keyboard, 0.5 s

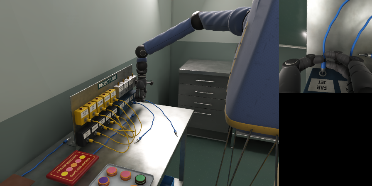R 5 643 1585, -2 100 0, -35 0 -94, 2, tips 0 -15 159, 15 6 161, -15 11 160. Base. Camera 689, -1 35 94, 100 2 0

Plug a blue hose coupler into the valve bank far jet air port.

> a10 w5 x2
